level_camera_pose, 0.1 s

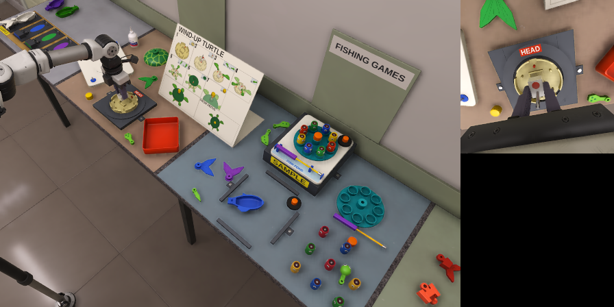R -414 970 992, 0 100 0, 74 0 -68, 25. Base. Camera 1036, 1 81 59, 100 -1 0
R396742498500600500574500432025 B500500500

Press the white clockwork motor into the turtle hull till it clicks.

R397743498500600500574500433000
